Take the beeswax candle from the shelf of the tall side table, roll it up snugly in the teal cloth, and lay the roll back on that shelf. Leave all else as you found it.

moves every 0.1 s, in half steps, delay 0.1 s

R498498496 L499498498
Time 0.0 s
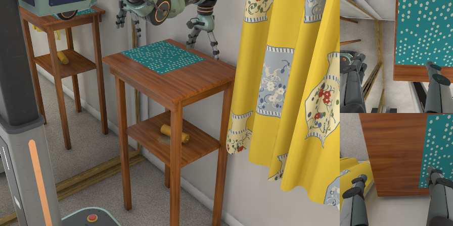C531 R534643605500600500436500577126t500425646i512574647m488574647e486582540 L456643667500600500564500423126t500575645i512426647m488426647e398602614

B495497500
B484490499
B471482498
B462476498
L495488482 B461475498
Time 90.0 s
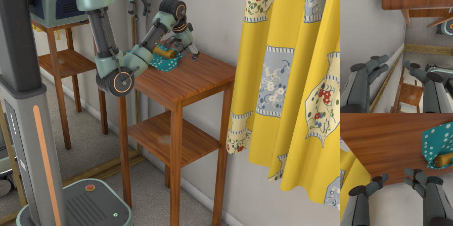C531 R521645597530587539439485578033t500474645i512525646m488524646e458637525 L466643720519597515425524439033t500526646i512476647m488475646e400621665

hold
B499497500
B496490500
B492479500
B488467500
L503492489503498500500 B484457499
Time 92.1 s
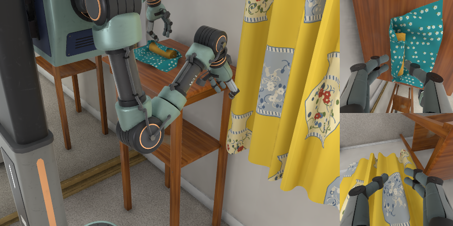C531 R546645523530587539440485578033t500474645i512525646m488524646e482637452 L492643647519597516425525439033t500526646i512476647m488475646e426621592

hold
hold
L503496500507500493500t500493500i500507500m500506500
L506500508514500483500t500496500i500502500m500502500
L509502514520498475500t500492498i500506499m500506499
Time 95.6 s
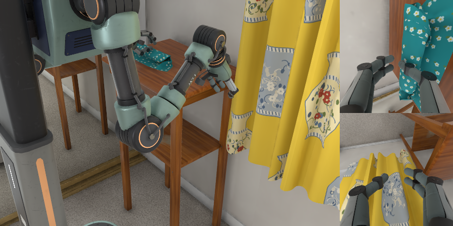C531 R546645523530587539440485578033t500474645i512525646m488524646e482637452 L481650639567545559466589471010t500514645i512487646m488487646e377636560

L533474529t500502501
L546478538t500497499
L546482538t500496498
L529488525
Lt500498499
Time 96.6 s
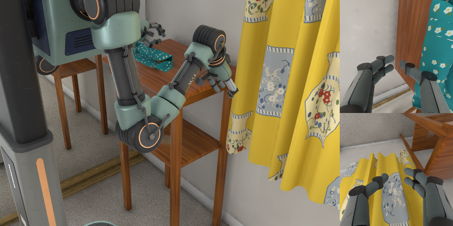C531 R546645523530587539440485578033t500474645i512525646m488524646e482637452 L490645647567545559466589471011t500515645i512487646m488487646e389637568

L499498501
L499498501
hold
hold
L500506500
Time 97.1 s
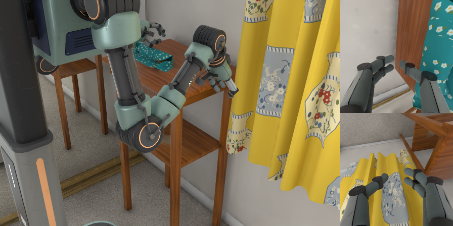C531 R546645523530587539440485578033t500474645i512525646m488524646e482637452 L491645648567545559466589471011t500515645i512487646m488487646e389637568

L503516503
L504520504500498500500
L503516503
L494512495
L483508486
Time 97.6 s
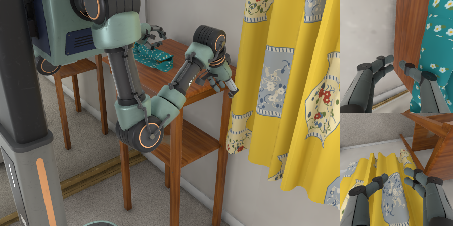C531 R546645523530587539440485578033t500474645i512525646m488524646e482637452 L492649649567545559466589470010t500514645i512487646m488487646e390637567

L474508478
L467506474
L465506470t500502501
L465504470
L465502470
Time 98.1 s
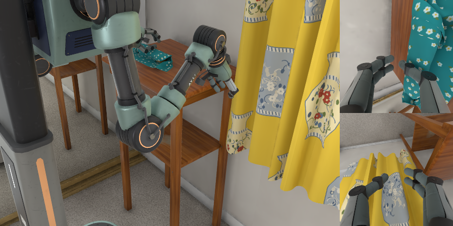C531 R546645523530587539440485578033t500474645i512525646m488524646e482637452 L486650643566546559466589470009t500514645i512487646m488487646e383637563

L467504471
L465504470t500503501
L467504471
L471504475t500504501
L477500481
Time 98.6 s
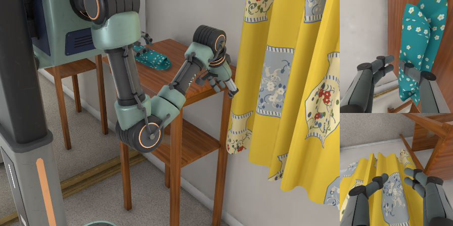C531 R546645523530587539440485578033t500474645i512525646m488524646e482637452 L477651635567545559466589470009t500513645i512487646m488487646e373635557

L486490489
L496478496t500503501
L513474510t500501501
L528474523t500499500
L538480533
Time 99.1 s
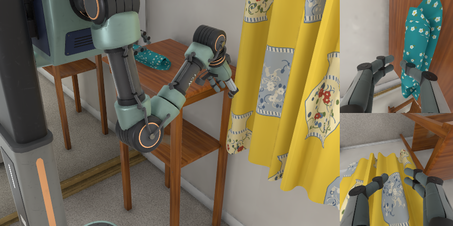C531 R546645523530587539440485578033t500474645i512525646m488524646e482637452 L476648635567545559466589470012t500517646i512487646m488487646e370634557

L539484534t500498499
L526490522
L507494507
hold
hold
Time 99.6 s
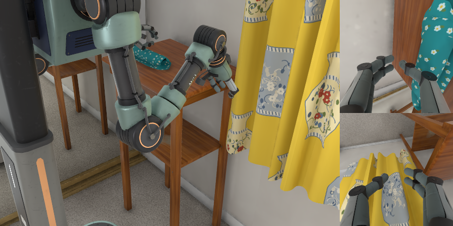C531 R546645523530587539440485578033t500474645i512525646m488524646e482637452 L483645641566545559466589470010t500515645i512487646m488487646e379636563

hold
hold
L510504510500502500500
L519510518500504500500
L517518516
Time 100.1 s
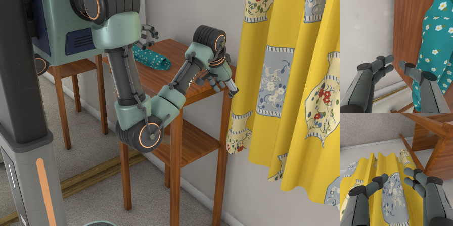C531 R546645523530587539440485578033t500474645i512525646m488524646e482637452 L484646642567545559466589470010t500515645i512487646m488487646e380636563

L506522505
L493514490
L481506482
L471506475
L465506473t500502501
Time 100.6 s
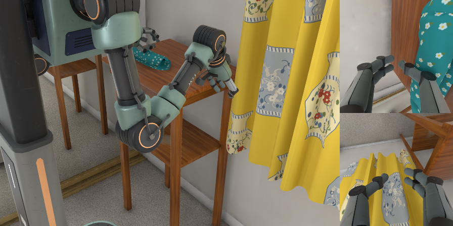C531 R546645523530587539440485578033t500474645i512525646m488524646e482637452 L484649641567546558465589471009t500513645i512487646m488487646e380636563

L462506470
L461506469t500503501
L461506469t500503501
L462506470
L462506470t500504501
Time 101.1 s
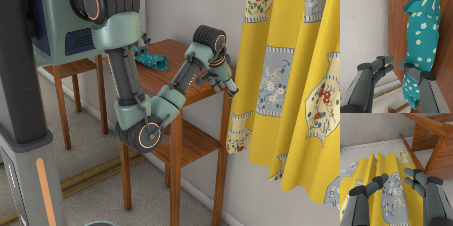C531 R546645523530587539440485578033t500474645i512525646m488524646e482637452 L475650634568545558465589471008t500512645i512487646m488487646e370634558

L462506470t500504501
L469506474t500505502
L474504478t500506502
L484496488t500507502
L491488495t500507502
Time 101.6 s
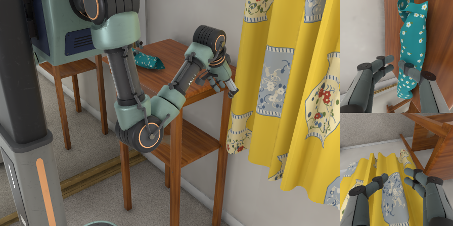C531 R546645523530587539440485578033t500474645i512525646m488524646e482637452 L467651628568545558465589471009t500513645i512487646m488487646e360630553

L496480499494502503500
L497476500490504507500t500502501
L499472501481506515500t500497499
L500476503470508524500t500496499
L500478503464510529500
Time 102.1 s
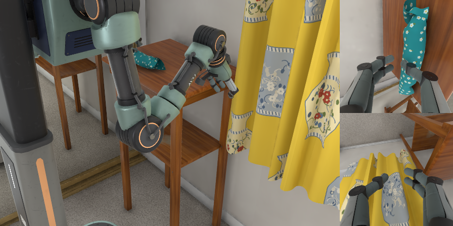C531 R546645523530587539440485578033t500474645i512525646m488524646e482637452 L467646627565556551458583463013t500517646i512487646m488487646e357629562

L500480506464510529500
L499482504471510525500
L499484501477508519500
L499490499486504512500
hold
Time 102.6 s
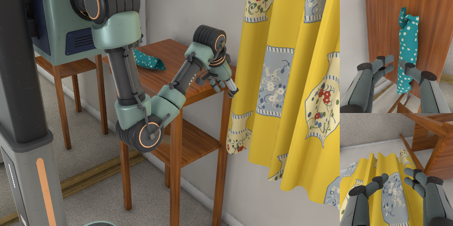C531 R546645524530587539440485578033t500474645i512525646m488524646e482637452 L466643628554579528439560448011t500515646i512487646m488487646e363624587

hold
hold
L501506501492500506500t500504500i500495500m500496500
L506514503485498513500t500512500i500487500m500487500
L509522505478496520500t500520500i500479500m500479500
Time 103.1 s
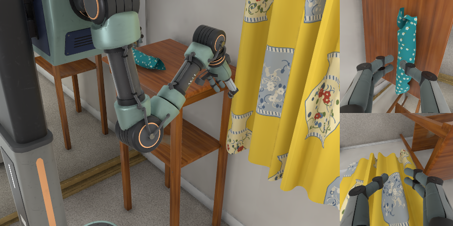C531 R546645523530587539440485578033t500474645i512525646m488524646e482637452 L467644628551582525437555446015t500517646i512485646m488485646e366624589

L510528504474496522500t500525500i500475500m500474500
L508528500479498519500t500522500i500478500m500477500
L506528497489500512500
L501528496493500507500m500493500
L500528497495500506500i500497500
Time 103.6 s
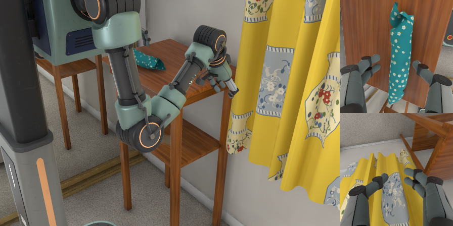C531 R546645524530587539440485578033t500474645i512525646m488524646e482637452 L469652629538592511431536437073t500546646i512456647m488455647e382630588

L501524499495500506500
L501520499
hold
hold
hold
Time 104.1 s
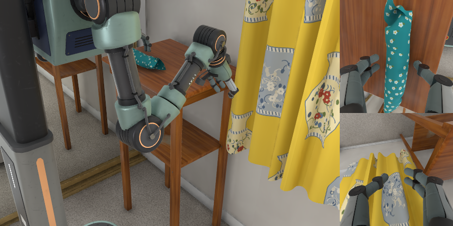C531 R546645523530587539440485578033t500474645i512525646m488524646e482637452 L469657629535593508430532436075t500547646i512454647m488454647e385631585

L497498500499500501500
L499500499
hold
Lt500496500i500504500m500504500
L500502500t500488500i500512500m500512500
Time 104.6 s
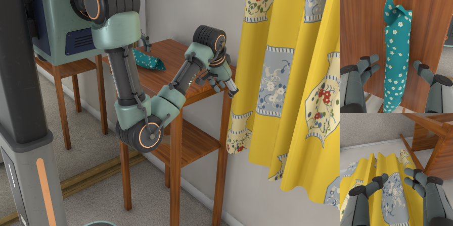C531 R546645523530587539440485578033t500474645i512525646m488524646e482637452 L469657629534594508430531436075t500547646i512455647m488454647e386631585

L500508500501498499500
L501512501t500489500i500512500m500512500
L503512500t500492500
L501508499t500494499i500504499m500504499
Lt500487497i500510498m500510498
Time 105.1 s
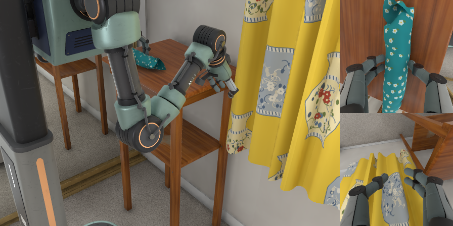C531 R546645523530587539440485578033t500474645i512525646m488524646e482637452 L470660629534593508431531435046t500532646i512469647m488469647e386632584

Lt500481494i500515496m500516496
Lt500481494
Li500515497
hold
hold
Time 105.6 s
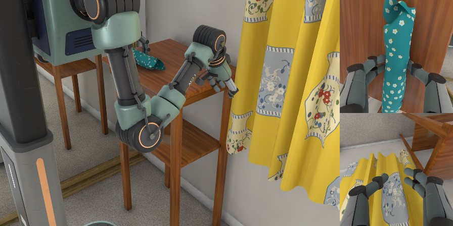C531 R546645523530587539440485578033t500474645i512525646m488524646e482637452 L470660629535593508431531435042t500529645i512471646m488470646e386632584

L499496499
L497484497
L496470496503500497500m500516496
L496460496504500496500
L494460495504500496500
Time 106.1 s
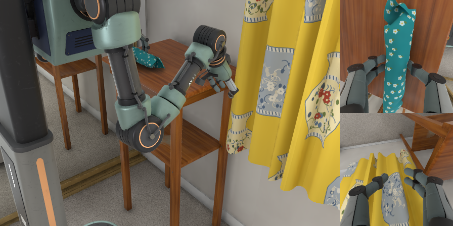C531 R546645524530587539440485578033t500474645i512525646m488524646e482637452 L469656629535593509431533435042t500529645i512471647m488470646e385631585

L494460495504500496500
L494464495
L497476497501500499500
hold
hold
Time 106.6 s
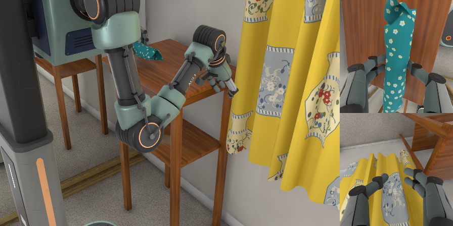C531 R546645523530587539440485578033t500474645i512525646m488524646e482637452 L468649628538592511432536436042t500529645i512471647m488470646e383629588

hold
hold
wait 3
L484498479
L469500460501502499500
L453502442501506499500
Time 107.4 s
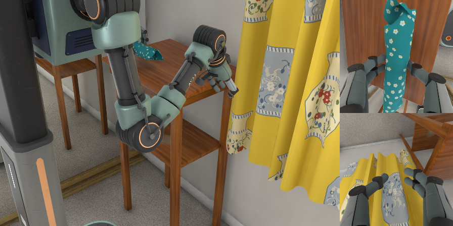C531 R546645524530587539440485578033t500474645i512525646m488524646e482637452 L468649627538592511432536436042t500529645i512471647m488470646e382629588

L443504430501506499500
L440504424501506499500
L444508425501506499500
L450524428503506497500
L454542432505504494500
